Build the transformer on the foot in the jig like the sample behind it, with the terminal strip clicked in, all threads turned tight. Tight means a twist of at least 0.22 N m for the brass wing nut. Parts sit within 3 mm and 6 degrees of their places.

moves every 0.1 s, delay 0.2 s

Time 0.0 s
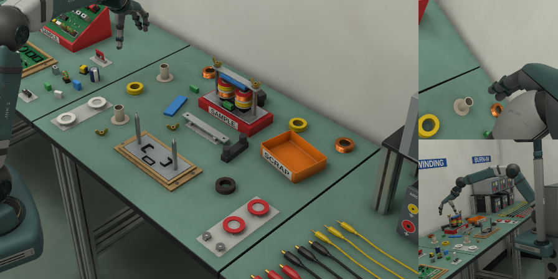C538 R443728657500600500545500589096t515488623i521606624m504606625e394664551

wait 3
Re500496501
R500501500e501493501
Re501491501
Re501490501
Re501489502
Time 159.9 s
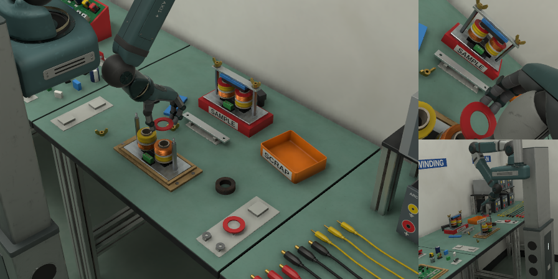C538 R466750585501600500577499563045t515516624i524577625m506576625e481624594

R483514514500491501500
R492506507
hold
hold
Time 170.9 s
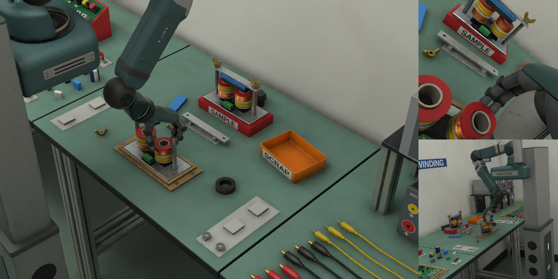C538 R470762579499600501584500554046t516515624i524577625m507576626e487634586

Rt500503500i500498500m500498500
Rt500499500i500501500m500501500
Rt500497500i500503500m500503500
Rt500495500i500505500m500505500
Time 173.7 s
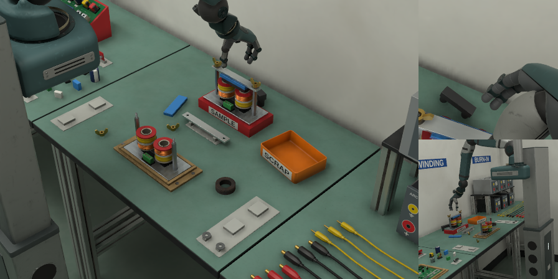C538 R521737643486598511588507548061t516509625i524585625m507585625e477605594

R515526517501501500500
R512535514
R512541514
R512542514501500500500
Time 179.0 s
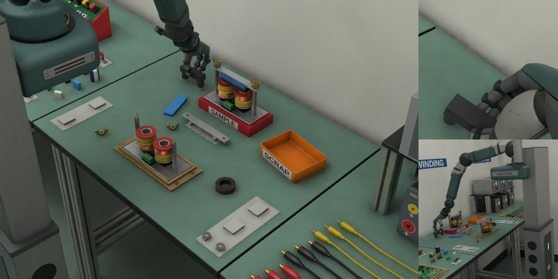C538 R485769677481598508570508571018t515530624i524563625m506563625e457639613

R499505500
R499506500501500499500
R500505500
R500502500
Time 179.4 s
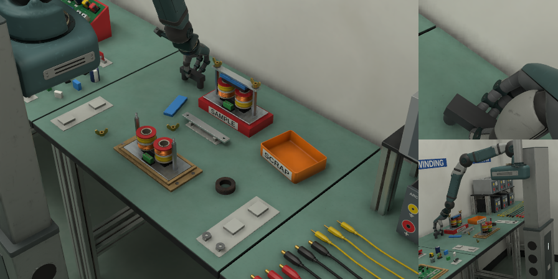C538 R485772677482598509570507571018t515530624i524563625m506563625e457641613

hold
hold
R500500500t501519494i498490497m500491497
Rt500507498i499496499m500497499
Rt500499500i500501500m500501500
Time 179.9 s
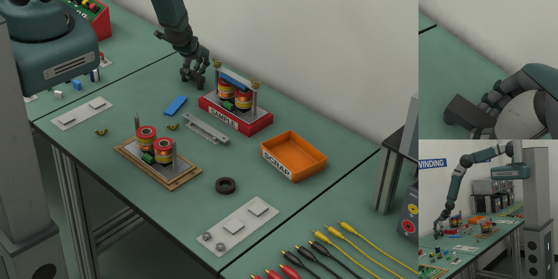C538 R485772677482598509570506571018t515530624i524563625m506563625e457642613

Rt500497500i500503500m500503500
Rt501496500i500505500m500505500
Ri500504500
R500500500500500500500m500501500
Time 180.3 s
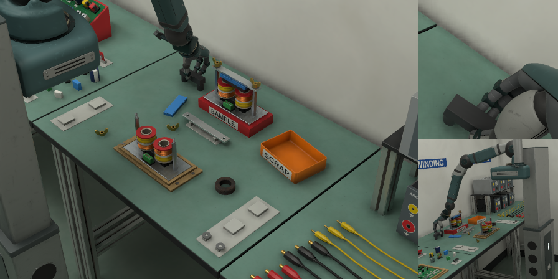C538 R485772677482598509570506571023t515527624i523565626m506566625e457642613

Rt500499500m500500499
Rm501500500
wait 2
R499500500499495497500
R498500500497489493500
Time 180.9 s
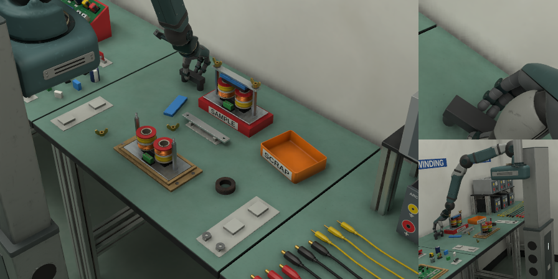C538 R485772677483598509569506572029t515525624i524569626m507569625e457642613

R498500500496484490500
R498500500495482488500
R498500500496484490500
R498500501497487492500
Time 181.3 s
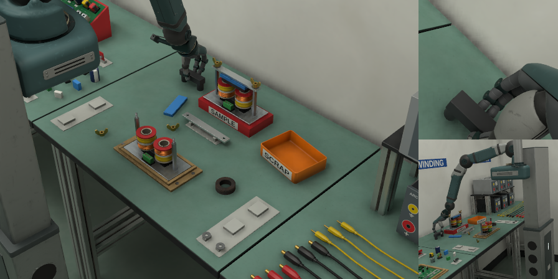C538 R485773677494600502554502584029t515525624i524569626m507569625e456642613

R498500501497488492500
R498500501497487491500
R497500500496482488500
R496500500495479485500
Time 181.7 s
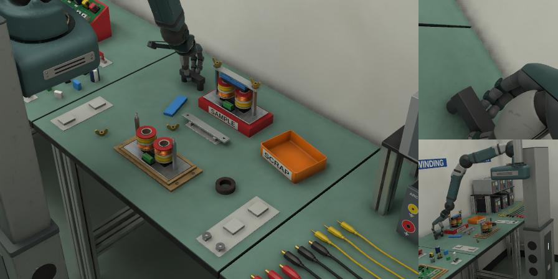C538 R485773677508600497536500593029t515525624i523569626m507569625e455642614

R496501500496478484500
R496501499497479483500i501499499
R496501498499481483500
R497501499500484485500t498501500i501498499
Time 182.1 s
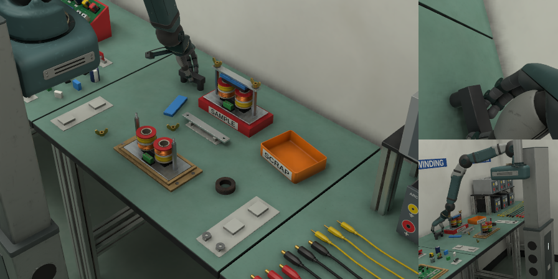C538 R484772677532595498506500600031t517524624i523571626m507569625e453642615

R498501499500489489500i500497500
R499501500500495495500t497502500
R500500500500503503500
R501499501499510510500i500496499
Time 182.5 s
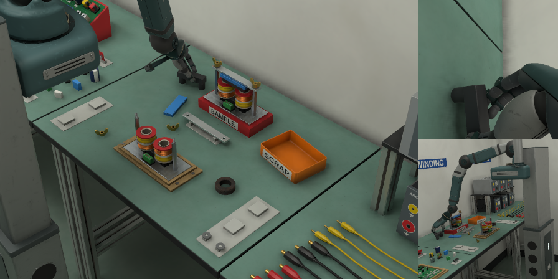C538 R484773677546588506489500599032t516523625i524571626m507569625e452643615

R502499502500515515500t497502499
R503499502501519517500t498503499
R503499501502521518500t499503499
R503498500503522517500
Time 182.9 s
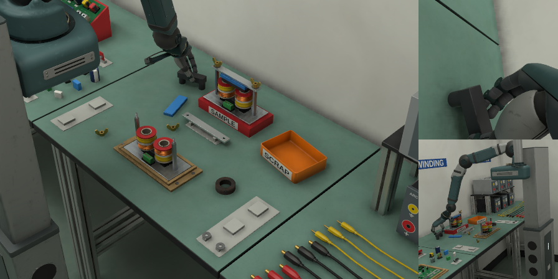C538 R484773677525597497514500599029t513524624i524568625m507569625e453642615

R503499500504520514500t501502500i500501501
R503499500504517511500t502500500i500502501
R502500500503510506500
R501500500501503502500t502499500
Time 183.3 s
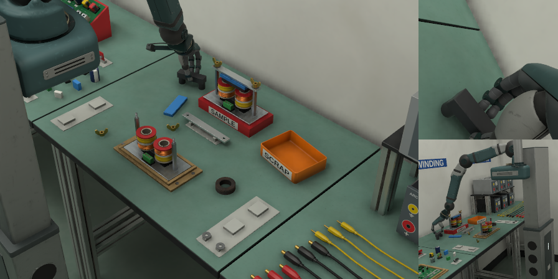C538 R484772677506600497538500593028t513525624i524568625m507569625e455642614

hold
hold
R499500499500501501500
R499500498501503502500
R499500498501503502500
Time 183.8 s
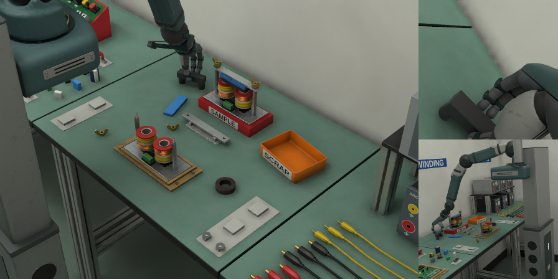C538 R485772677504600498541500591030t515524624i524569626m507569625e455642614

R499500499501503502500
hold
hold
hold
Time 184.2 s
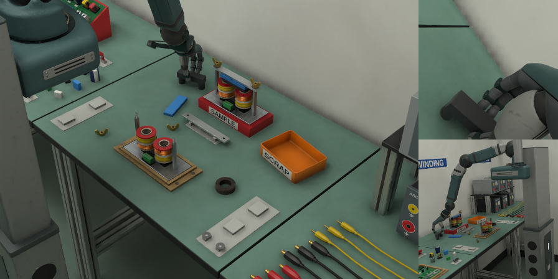C538 R484773677501600499545500589029t515524624i524569626m507569625e455642614

Rt500504500i500494500m500495500
hold
Rt500504500i500494500m500495500
Rt500504500i500499500m500495500
R500500499t500503499i499497499m500498499
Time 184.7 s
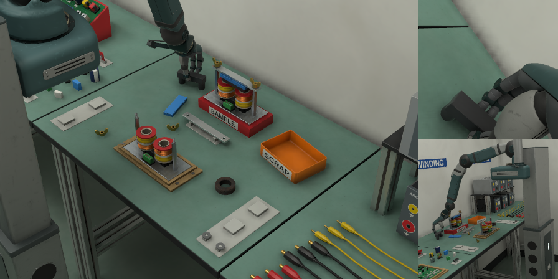C538 R484773677501600499545500589023t515527624i524565626m507565625e455642614

Rt501512496i499492497m499494497
Rt502521493i498487496m499490495
Rt502524492i498486496m499489495
R500494500
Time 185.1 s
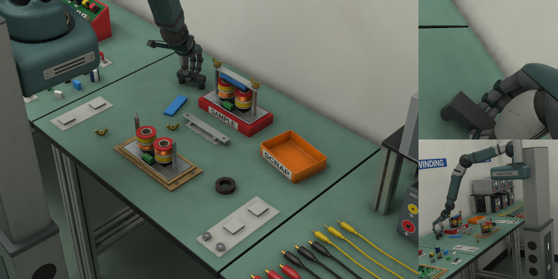C538 R484773677501600499545500589020t515529624i524563625m507563625e455642614

R500486499m499489496
R499479495t502524492
R497478485
R493479473500501500500
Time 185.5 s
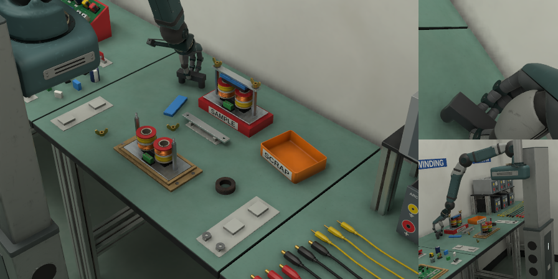C538 R484769676501600499545500589018t515529624i524562626m506563625e456636614

R490479462500502500500
R489480454500502500500
R488481451499502500500
R488482450499502500500
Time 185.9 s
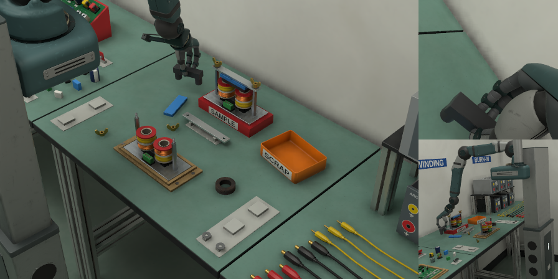C538 R481760663502600500547500588018t515530624i524563626m506563625e458622613

R488482450499503500500
R488483450499503500500
R488483449499503500500
R488484449499504500500
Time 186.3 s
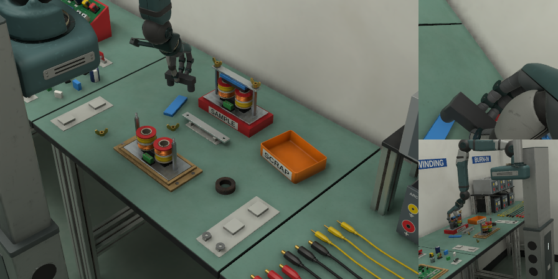C538 R475752639502600499550500586018t515530624i524563626m506563625e461611609

R488485450499504500500
R489489454499504500500
R490495460499504500500
R491500461499505500500
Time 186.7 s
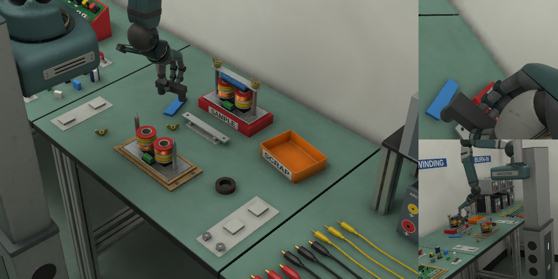C538 R471746621503600498555500584018t515530624i524563626m506563625e465606605

R491504459499506500500
R490506457500506500500
R490507456500507499500
R491506460499507500500
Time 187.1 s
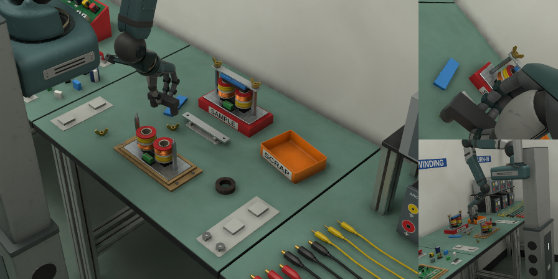C538 R467746603503600497561501579018t515530624i524563626m506563625e472612602

R492505465499507500500
R494503475500506500500
R497502488
hold
